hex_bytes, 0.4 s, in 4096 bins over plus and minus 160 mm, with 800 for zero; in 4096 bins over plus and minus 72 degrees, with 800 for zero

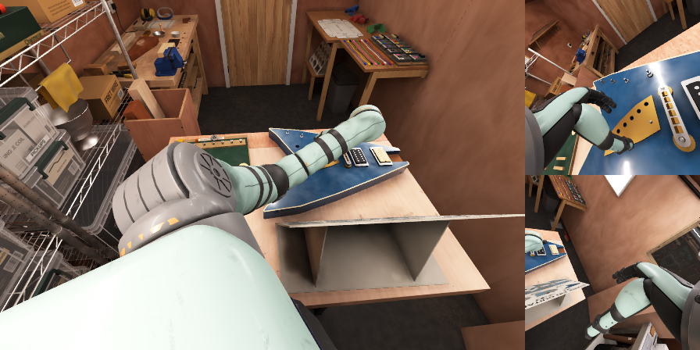R 282 32 125, 0 100 0, 87 0 50, 81, tips 13 -10 103, 18 89 104, 3 90 105. L 214 515 551, 0 100 -1, 57 -1 -82, 57, tips 13 -4 104, 20 -74 105, 6 -74 105. Base. Head 60 49. Camera 606, 0 75 66, 100 0 0

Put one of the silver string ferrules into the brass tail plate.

7FC8048018008008000008008008008008008008008008006F66647C28007FD87292680A74F8008008AE80080189F800800800800800800
